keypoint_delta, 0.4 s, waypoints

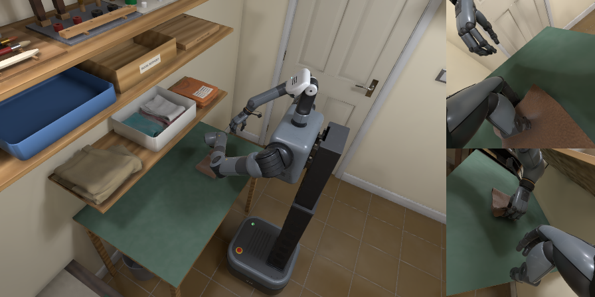R 188 1268 1444, -1 100 1, -90 0 -44, 36, tips 17 21 124, 26 73 125, 6 73 124, -15 73 121. L 56 1344 1269, -6 99 -12, -49 -13 -86, 7, tips 17 -21 124, 23 -44 123, 6 -44 123, -13 -47 121. Base. Camera 1365, 5 71 70, 100 -7 0

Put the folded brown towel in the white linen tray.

R500501501503500502495500498t500500500i500500500m500501501r500500500 L499490497505502509499499498t504461486i498515492m500505497r500500500
